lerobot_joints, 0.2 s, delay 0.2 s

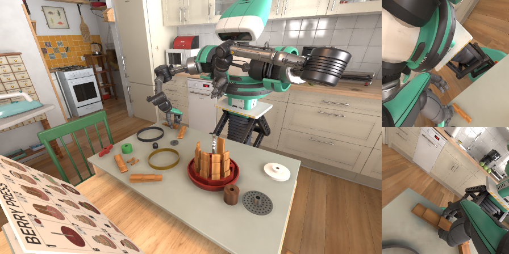R joints 72 59 -85 111 100 -107 -132, 314 -244 127, 0 0 -100, -99 -12 0, 22, tips 15 30 124, 24 67 125, 6 67 125, -10 41 58, -21 41 53. L joints 108 43 -82 133 126 -72 -86, 244 3 340, 32 -30 -90, 94 24 26, 40, tips 15 -20 124, 24 -74 125, 7 -74 125, -10 -40 66, -22 -39 60. Torso joints 280. Base. Camera 902 507 595, -62 -64 -45, -71 71 -3
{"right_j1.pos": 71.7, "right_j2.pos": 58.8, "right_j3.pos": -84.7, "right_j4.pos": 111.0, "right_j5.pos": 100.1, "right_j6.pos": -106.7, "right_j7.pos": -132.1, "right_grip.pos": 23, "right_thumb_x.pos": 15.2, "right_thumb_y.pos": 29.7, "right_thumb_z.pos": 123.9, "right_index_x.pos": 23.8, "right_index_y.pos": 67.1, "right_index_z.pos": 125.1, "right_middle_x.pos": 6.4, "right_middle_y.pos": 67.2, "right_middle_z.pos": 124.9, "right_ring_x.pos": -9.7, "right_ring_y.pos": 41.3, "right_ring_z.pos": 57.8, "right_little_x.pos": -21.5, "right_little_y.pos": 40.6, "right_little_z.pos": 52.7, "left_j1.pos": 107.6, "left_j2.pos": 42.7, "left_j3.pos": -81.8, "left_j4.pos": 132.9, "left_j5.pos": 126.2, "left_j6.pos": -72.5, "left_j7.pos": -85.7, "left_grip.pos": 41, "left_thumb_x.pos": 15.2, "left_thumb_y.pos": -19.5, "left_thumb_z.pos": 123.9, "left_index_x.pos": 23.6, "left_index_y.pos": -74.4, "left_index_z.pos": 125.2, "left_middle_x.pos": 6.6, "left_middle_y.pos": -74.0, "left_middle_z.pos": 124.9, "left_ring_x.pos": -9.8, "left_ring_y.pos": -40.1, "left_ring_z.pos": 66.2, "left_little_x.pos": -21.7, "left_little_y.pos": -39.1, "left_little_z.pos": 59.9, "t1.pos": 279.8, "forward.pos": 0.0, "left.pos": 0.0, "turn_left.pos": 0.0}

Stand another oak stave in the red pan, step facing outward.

{"right_j1.pos": 71.9, "right_j2.pos": 59.0, "right_j3.pos": -84.5, "right_j4.pos": 111.4, "right_j5.pos": 100.4, "right_j6.pos": -106.9, "right_j7.pos": -131.9, "right_grip.pos": 8, "right_thumb_x.pos": 17.1, "right_thumb_y.pos": 52.2, "right_thumb_z.pos": 116.0, "right_index_x.pos": 22.5, "right_index_y.pos": 55.1, "right_index_z.pos": 122.1, "right_middle_x.pos": 6.2, "right_middle_y.pos": 56.1, "right_middle_z.pos": 120.7, "right_ring_x.pos": -10.6, "right_ring_y.pos": 42.6, "right_ring_z.pos": 56.0, "right_little_x.pos": -21.4, "right_little_y.pos": 41.5, "right_little_z.pos": 51.0, "left_j1.pos": 107.6, "left_j2.pos": 42.8, "left_j3.pos": -81.8, "left_j4.pos": 132.9, "left_j5.pos": 126.2, "left_j6.pos": -72.5, "left_j7.pos": -85.7, "left_grip.pos": 41, "left_thumb_x.pos": 15.3, "left_thumb_y.pos": -19.3, "left_thumb_z.pos": 123.9, "left_index_x.pos": 23.3, "left_index_y.pos": -74.4, "left_index_z.pos": 125.1, "left_middle_x.pos": 6.6, "left_middle_y.pos": -74.6, "left_middle_z.pos": 124.7, "left_ring_x.pos": -9.8, "left_ring_y.pos": -40.1, "left_ring_z.pos": 66.3, "left_little_x.pos": -21.1, "left_little_y.pos": -39.1, "left_little_z.pos": 60.3, "t1.pos": 279.9, "forward.pos": 0.0, "left.pos": 0.1, "turn_left.pos": 0.0}
